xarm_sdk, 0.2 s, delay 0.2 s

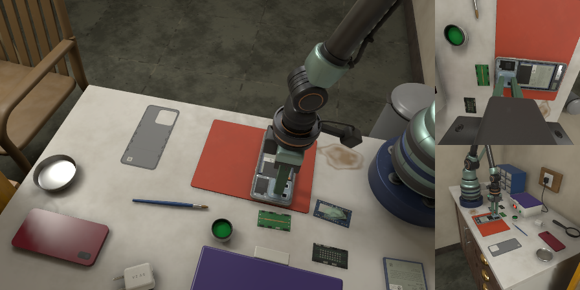R 234 -123 30, 0 0 -100, -71 -70 0, 14. Camera 504 103 582, -31 -52 -80, -86 51 0
arm.set_servo_cartesian([233.6, -123.4, 29.8, -179.9, -0.2, -45.4])
arm.set_gripper_position(153)

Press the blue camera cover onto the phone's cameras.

arm.set_servo_cartesian([233.5, -123.4, 22.4, -179.9, -0.2, -45.5])
